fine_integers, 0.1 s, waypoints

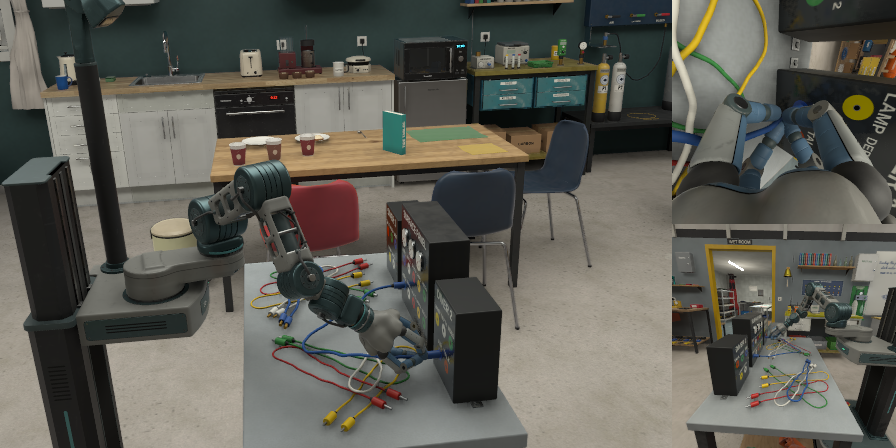R 653 -247 63, 76 8 -64, 53 -65 54, 5, tips 0 -18 153, 10 0 155, 0 6 156, -10 0 150. Base. Camera 348 -1524 862, 9 93 -35, 99 -11 -3
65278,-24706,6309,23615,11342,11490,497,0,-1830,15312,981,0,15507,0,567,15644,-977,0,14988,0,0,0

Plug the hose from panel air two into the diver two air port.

66826,-23472,5909,24035,9180,10918,0,0,456,13855,-3183,0,11907,0,-3715,11486,1797,0,12795,-7,0,-6
